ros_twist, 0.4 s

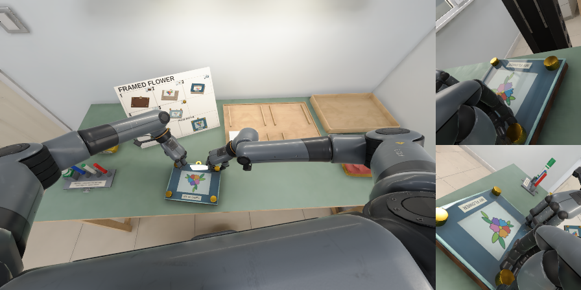R 427 -59 800, 0 1 -100, 15 99 1, 16, tips 17 31 123, 25 64 125, 6 63 125, -14 43 56. L 480 115 800, -1 1 -100, 73 69 0, 2, tips 7 -39 120, 25 -63 125, 6 -53 121, -14 -43 56. Base. Head -9 57. Camera 120 -11 1470, 54 -8 -84, -16 -99 0

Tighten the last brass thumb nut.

right_twist: {linear: {x: 0.000, y: 0.000, z: 0.000}, angular: {x: 0.00, y: 0.00, z: 0.00}}
right_gripper: {position: 0.001}
right_thumb: {thumb_x: 0.000, thumb_y: 0.000, thumb_z: 0.000}
right_index: {index_x: 0.000, index_y: 0.000, index_z: 0.000}
right_middle: {middle_x: 0.000, middle_y: -0.004, middle_z: -0.003}
right_ring: {ring_x: 0.000, ring_y: 0.000, ring_z: 0.000}
left_twist: {linear: {x: -0.001, y: -0.001, z: 0.001}, angular: {x: 0.00, y: 0.00, z: 0.00}}
left_gripper: {position: 0.001}
left_thumb: {thumb_x: 0.005, thumb_y: -0.008, thumb_z: -0.001}
left_index: {index_x: -0.002, index_y: 0.008, index_z: 0.001}
left_middle: {middle_x: 0.000, middle_y: 0.017, middle_z: -0.005}
left_ring: {ring_x: 0.000, ring_y: 0.000, ring_z: 0.000}
cmd_vel: {linear: {x: 0.000, y: 0.000}, angular: {z: 0.000}}
head: {pan: 0.00, tilt: 0.00}
